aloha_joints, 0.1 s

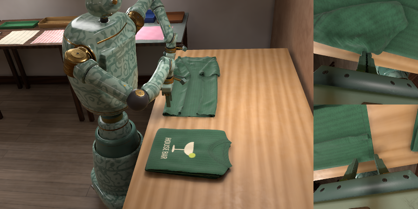R joints 73 6 -88 104 105 -116 117, 351 45 73, 0 1 -100, 30 -95 -1, 46. L joints 50 108 -92 137 79 -58 -109, 184 429 37, -5 -2 -100, 31 -95 0, 3. Torso joints 317. Base. Camera 990 -1181 993, -42 72 -56, 89 44 -10
[0.870, 1.888, -1.602, 2.392, 1.384, -1.017, -1.896, 0.02, 1.283, 0.106, -1.534, 1.807, 1.835, -2.025, 2.047, 0.42, 0.317, 0.000, 0.000, 0.000]

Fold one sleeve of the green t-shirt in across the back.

[0.906, 1.898, -1.559, 2.371, 1.535, -1.096, -1.952, 0.00, 1.281, 0.106, -1.534, 1.805, 1.833, -2.024, 2.044, 0.42, 0.318, 0.000, 0.000, 0.000]
